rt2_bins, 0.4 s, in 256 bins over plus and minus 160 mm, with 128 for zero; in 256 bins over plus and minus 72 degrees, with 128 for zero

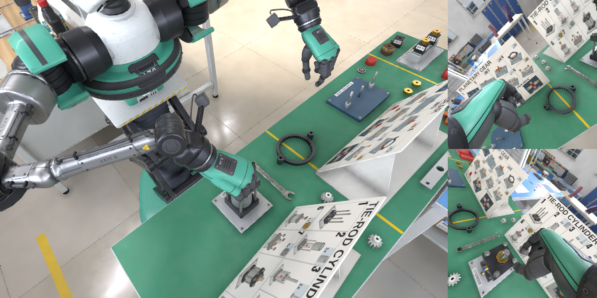R 515 -27 190, -9 11 -99, 85 53 -2, 12, tips 15 28 124, 15 65 126, 7 44 73, -10 40 66, -22 39 59. L 423 341 216, 1 0 -100, -100 9 -1, 11, tips 15 -28 124, 15 -65 125, 6 -43 74, -10 -40 66, -22 -39 59. Base. Camera 756 -223 733, -50 34 -80, 65 76 -8

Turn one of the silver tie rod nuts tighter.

0 118 138 149 122 116 159 224 128 128 128 128 128 128 128 127 129 128 128 128 128 128 128 129 143 130 128 128 127 227 128 128 128 128 128 128 128 128 128 128 128 128 128 128 128 128 128 128
